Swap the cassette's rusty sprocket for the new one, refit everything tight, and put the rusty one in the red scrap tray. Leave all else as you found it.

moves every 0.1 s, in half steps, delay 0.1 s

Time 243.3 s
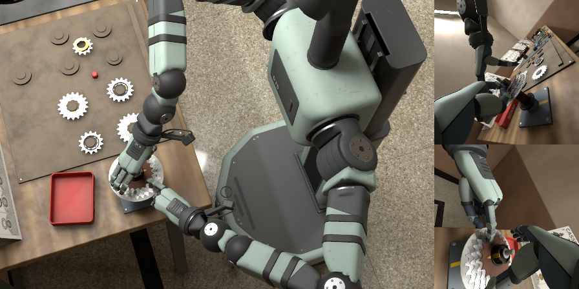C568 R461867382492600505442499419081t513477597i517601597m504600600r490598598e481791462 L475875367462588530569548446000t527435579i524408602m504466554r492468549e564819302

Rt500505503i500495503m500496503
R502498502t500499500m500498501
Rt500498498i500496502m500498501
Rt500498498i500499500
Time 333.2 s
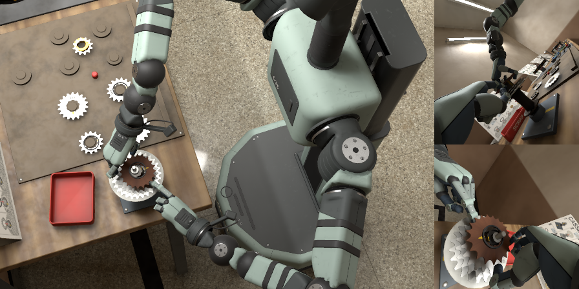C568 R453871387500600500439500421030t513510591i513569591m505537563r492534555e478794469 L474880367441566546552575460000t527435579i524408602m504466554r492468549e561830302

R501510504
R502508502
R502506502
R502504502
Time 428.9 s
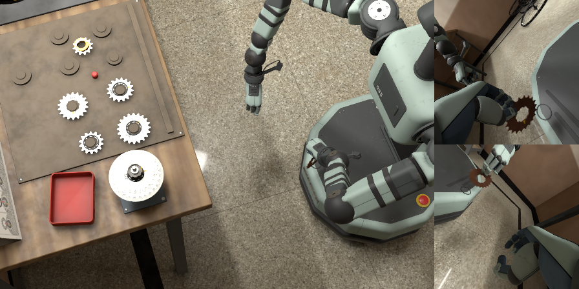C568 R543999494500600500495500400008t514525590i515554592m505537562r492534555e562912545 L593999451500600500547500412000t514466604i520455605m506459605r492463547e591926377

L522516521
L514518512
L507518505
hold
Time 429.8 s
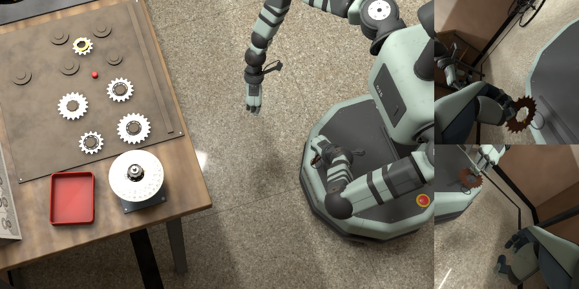C568 R543999494500600500495500400008t514525590i515554592m505537562r492534555e562912545 L596999454500600500547500412000t514466604i520455605m506459605r492463547e592931381

L500514500e508514499
L500514500
hold
L500502500
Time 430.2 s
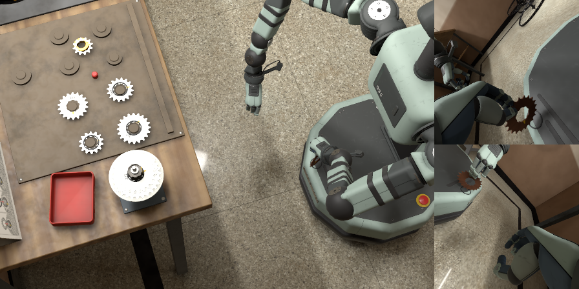C568 R543999494500600500495500400008t514525590i515554592m505537562r492534555e562912545 L596999454500600500547500412000t514466604i520455605m506459605r492463547e593933381

hold
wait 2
L500500498
L500504498
L502506500
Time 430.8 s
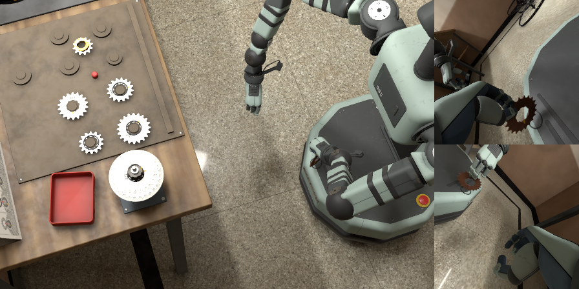C568 R543999494500600500495500400008t514525590i515554592m505537562r492534555e562912545 L595999454500600500547500412000t514466604i520455605m506459605r492463547e593934381

L502504502
L502502500
hold
hold
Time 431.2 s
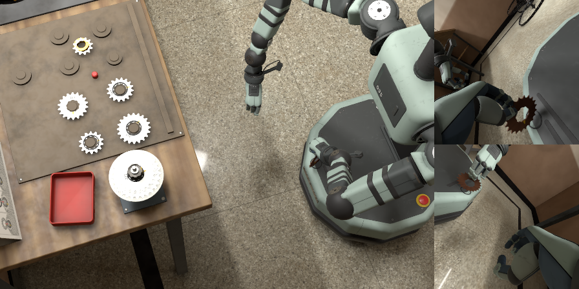C568 R543999494500600500495500400008t514525590i515554592m505537562r492534555e562912545 L596999454500600500547500412000t514466604i520455605m506459605r492463547e594934381

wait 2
L498498498
L496498499
L494498499
L494500499
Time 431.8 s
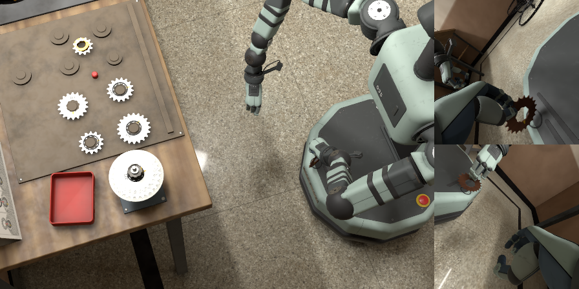C568 R543999494500600500495500400008t514525590i515554592m505537562r492534555e562912545 L595999454500600500547500412000t514466604i520455605m506459605r492463547e594934381

L492500499
L492498499
L492498499
L494498499
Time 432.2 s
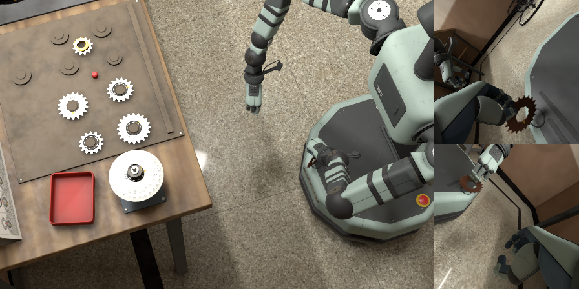C568 R543999494500600500495500400008t514525590i515554592m505537562r492534555e562912545 L593999454500600500547500412000t514466604i520455605m506459605r492463547e593933382

L494498499
L492498499
L492498499
L493500497
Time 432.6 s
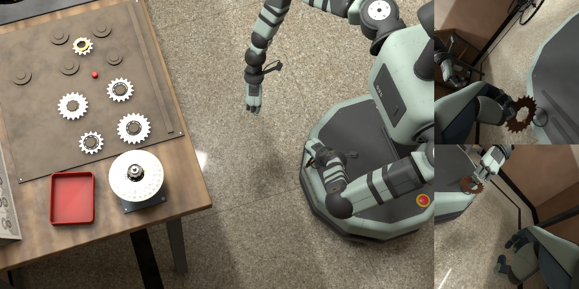C568 R543999494500600500495500400008t514525590i515554592m505537562r492534555e562912545 L591999454500600500547500412000t514466604i520455605m506459605r492463547e593933382

L493500497
L493500497
L494500499
hold
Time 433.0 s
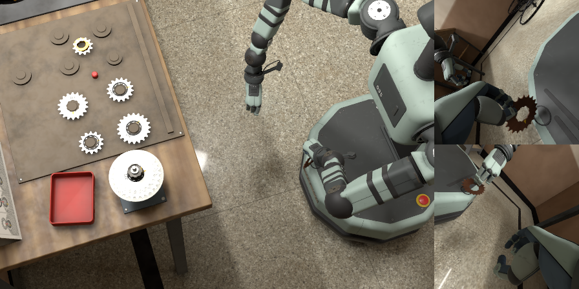C568 R543999494500600500495500400008t514525590i515554592m505537562r492534555e562912545 L590999453500600500547500412000t514466604i520455605m506459605r492463547e592932382

hold
hold
hold
Lt497483492i499508497
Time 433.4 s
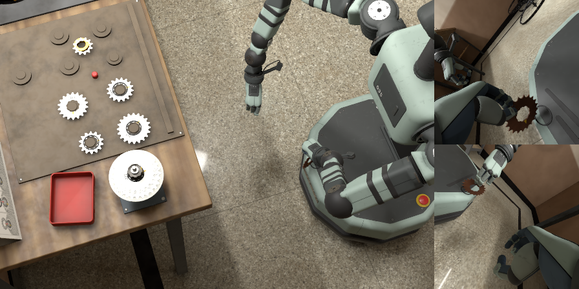C568 R543999494500600500495500400008t514525590i515554592m505537562r492534555e562912545 L589999453500600500547500412000t514466604i520455605m506459605r492463547e592932382

hold
hold
hold
Lt497482492i498506497
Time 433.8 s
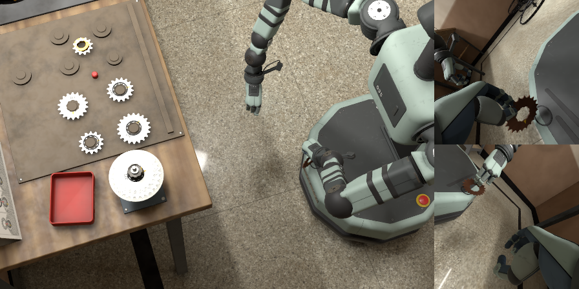C568 R543999494500600500495500400008t514525590i515554592m505537562r492534555e562912545 L589999453500600500547500412000t514466604i521455605m506459605r492463547e592932382

hold
hold
hold
hold
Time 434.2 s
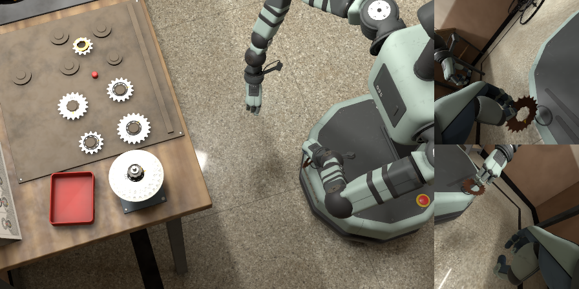C568 R543999494500600500495500400008t514525590i515554592m505537562r492534555e562912545 L589999453500600500547500412000t514466604i520455605m506459605r492463547e592932382

L502492500
L504488499500498500500
L508490499500492500500
L512494496500486500500
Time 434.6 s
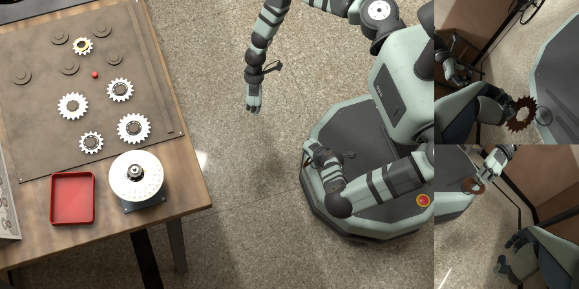C568 R543999494500600500495500400008t514525590i515554592m505537562r492534555e562912545 L590999453500600500548500412000t514466604i520455605m506459605r492463547e592932381

L517496495500478500500
L521498494500472500500
L526498496500470502500e524530488
L527498494500468502500
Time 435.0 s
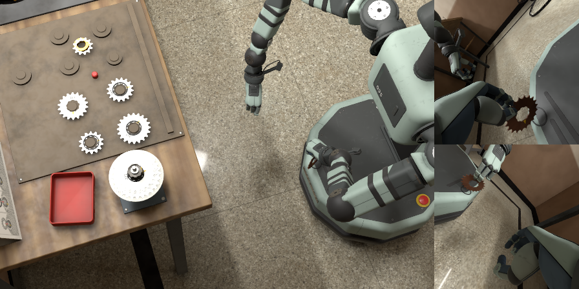C568 R543999494500600500495500400008t514525590i515554592m505537562r492534555e562912545 L594999452500600500563500422000t514466604i520455605m506459605r492463547e596936379

L527500494500468500500
L526500496500472500500
L519500495498476500500
L515500495500482500500
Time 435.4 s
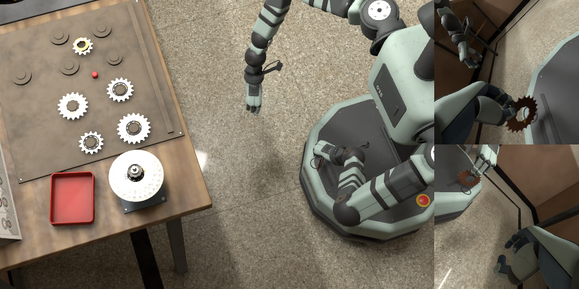C568 R543999494500600500495500400008t514525590i515554592m505537562r492534555e562912545 L599999451500600500579500438000t514466604i520455605m506459605r492463547e600941378

L510506498500490500500
L504510499
L502506500
hold
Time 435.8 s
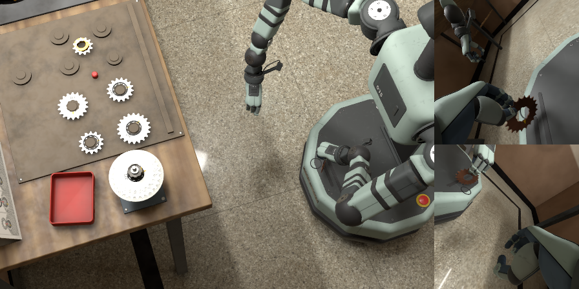C568 R543999494500600500495500400008t514525590i515554592m505537562r492534555e562912545 L601999451500600500583499444000t514466604i520455605m506459605r492463547e601943379

hold
hold
L500502500
hold
L502502500
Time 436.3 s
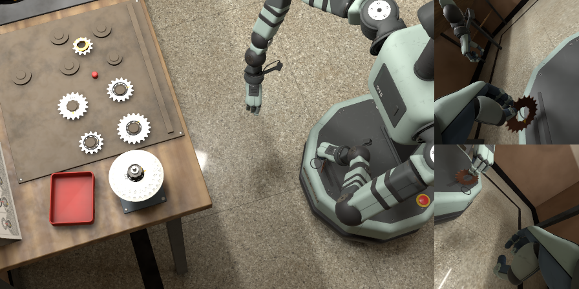C568 R543999494500600500495500400008t514525590i515554592m505537562r492534555e562912545 L601999451500600500583500444000t514466604i520455605m506459605r492463547e601943379

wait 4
Lt498482492
hold
hold
L502502500
hold
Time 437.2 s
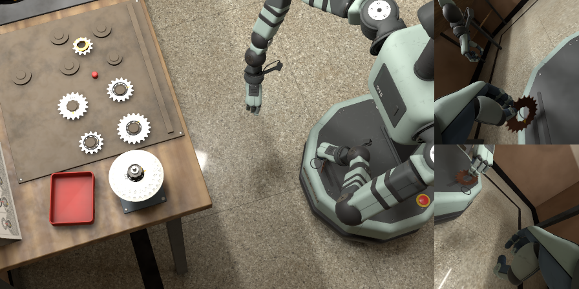C568 R543999494500600500495500400008t514525590i515554592m505537562r492534555e562912545 L601999451500600500583500444000t514466604i520455605m506459605r492463547e601944380

hold
hold
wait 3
L500500500
hold
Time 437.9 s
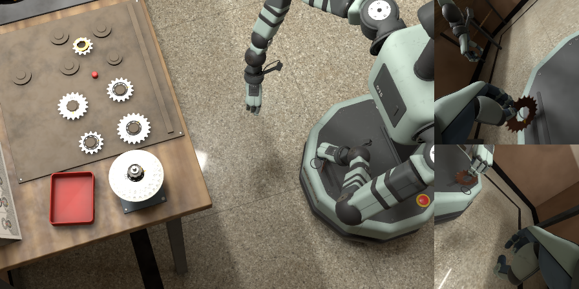C568 R543999494500600500495500400008t514525590i515554592m505537562r492534555e562912545 L601999451500600500583500444000t514466604i520455605m506459605r492463547e601944380

hold
L502500498
hold
hold
L500498500
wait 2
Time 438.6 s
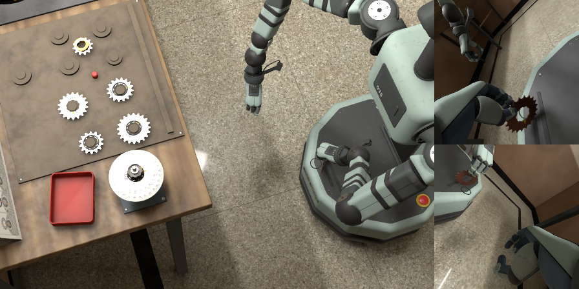C568 R543999494500600500495500400008t514525590i515554592m505537562r492534555e562912545 L601999451500600500583499444000t514466604i520455605m506459605r492463547e601943380

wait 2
L496498501
L494498503
L492500503
L492500503
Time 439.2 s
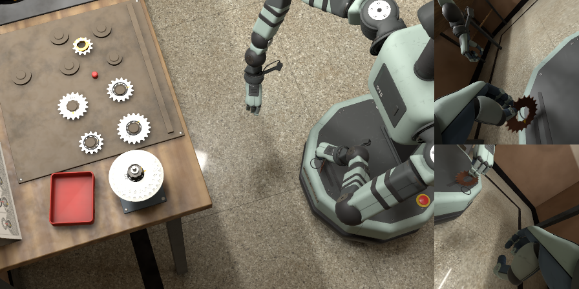C568 R543999494500600500495500400008t514525590i515554592m505537562r492534555e562912545 L600999451500600500583499444000t514466604i520455605m506459605r492463547e601943380

L494498503
L494498501
L492498501t499482492
L492500503e506504497
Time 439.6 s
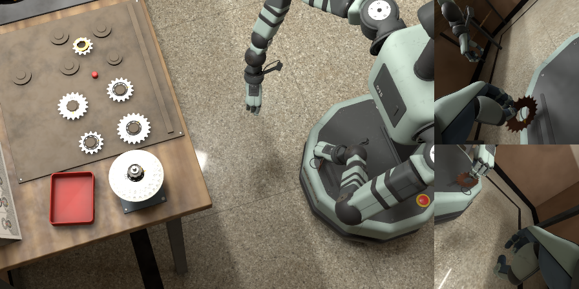C568 R543999494500600500495500400008t514525590i515554592m505537562r492534555e562912545 L598999452500600500583500444000t514466604i520455605m506459605r492463547e601943380

L494500503
L496498501
hold
hold
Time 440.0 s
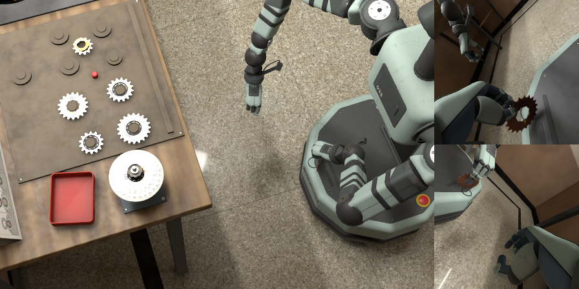C568 R543999494500600500495500400008t514525590i515554592m505537562r492534555e562912545 L597999453500600500583500444000t514466604i520455605m506459605r492463547e602944379

hold
L500500500
L496500503
L494498503
L494498503
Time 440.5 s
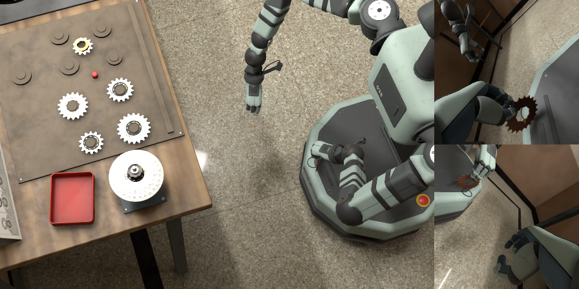C568 R543999494500600500495500400008t514525590i515554592m505537562r492534555e562912545 L596999453500600500583500444000t514466604i520455605m506459605r492463547e602944380

L494500501
L494500503
L496498503
L498498500
